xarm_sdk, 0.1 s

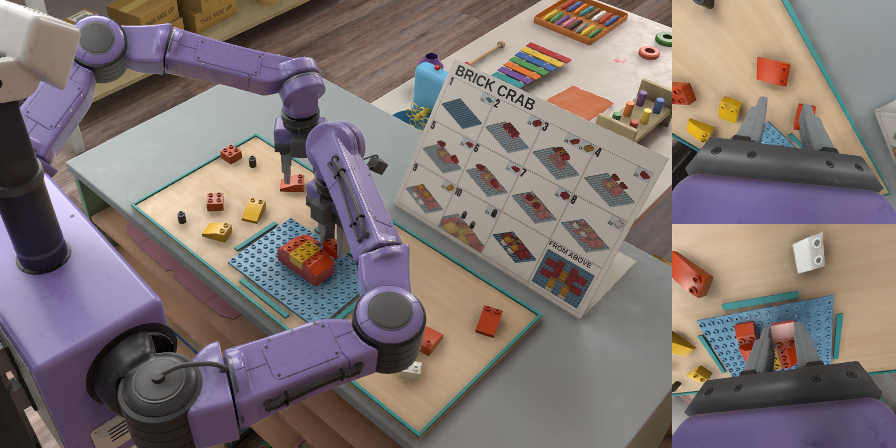R 507 -47 65, 0 0 -100, 11 -99 0, 30. L 573 130 69, 0 1 -100, 74 -67 0, 46. Base. Camera -112 -772 1004, 47 55 -68, 76 -65 0
right.set_servo_cartesian([506.9, -46.7, 65.1, 179.9, -0.1, 6.3])
right.set_gripper_position(274)
left.set_servo_cartesian([573.1, 130.0, 69.0, -179.8, -0.3, 47.7])
left.set_gripper_position(419)
base.move(0.0, 0.0, 0.0)

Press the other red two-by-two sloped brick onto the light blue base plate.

right.set_servo_cartesian([505.7, -46.8, 44.0, 179.9, -0.1, 6.3])
right.set_gripper_position(0)
left.set_servo_cartesian([572.9, 129.9, 69.2, -179.8, -0.3, 47.7])
